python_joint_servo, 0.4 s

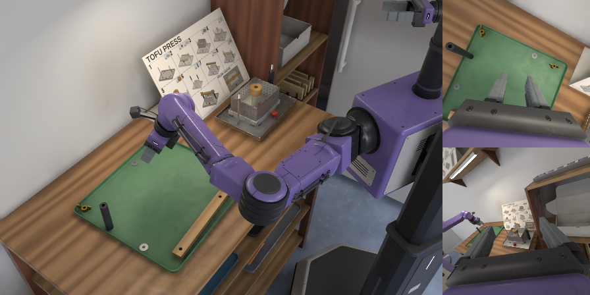R joints 146 112 62 142 115 44 -24, 404 -208 378, 60 80 -7, 78 -60 -18, 94. L joints 75 114 108 111 55 84 18, 385 630 161, 34 31 -89, 67 -74 0, 40. Torso joints 702. Base. Camera -496 879 1055, 63 -34 -70, -47 -88 0
right.servo_j([2.550, 1.955, 1.089, 2.474, 2.002, 0.764, -0.421])
right.gripper.move(0.094)
left.servo_j([1.310, 1.996, 1.888, 1.930, 0.962, 1.473, 0.309])
left.gripper.move(0.040)
torso.move(0.702)
base.move(0.000, 0.000, 0.000)

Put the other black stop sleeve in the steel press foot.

right.servo_j([2.551, 1.952, 1.091, 2.473, 2.002, 0.763, -0.417])
left.servo_j([1.312, 2.021, 1.817, 1.645, 1.043, 1.368, 0.181])
torso.move(0.701)
